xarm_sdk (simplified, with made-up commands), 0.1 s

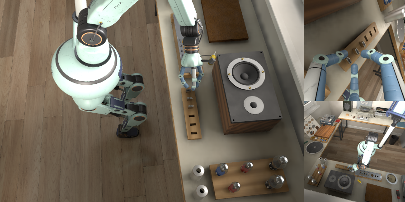R 358 -205 71, -3 -70 -71, -88 -32 36, 34, tips 0 -25 147, 22 12 147, -21 13 147. Base. Camera 135 -799 1202, 3 43 -90, 99 -11 -2
arm.set_servo_cartesian([357.9, -205.3, 71.2, 153.2, -37.4, -52.9])
arm.set_gripper_position(201)
arm.move_thumb(0.0, -24.9, 146.9)
arm.move_index(21.5, 12.5, 146.8)
arm.move_middle(-21.2, 12.5, 146.9)
base.move(0.0, 0.0, 0.0)

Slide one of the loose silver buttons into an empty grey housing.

arm.set_servo_cartesian([349.1, -210.8, 58.2, 153.2, -37.4, -53.4])
arm.set_gripper_position(203)
arm.move_thumb(0.0, -25.4, 147.4)
arm.move_index(21.6, 13.0, 146.6)
arm.move_middle(-22.0, 12.7, 147.4)
base.move(-0.1, 0.0, 0.0)
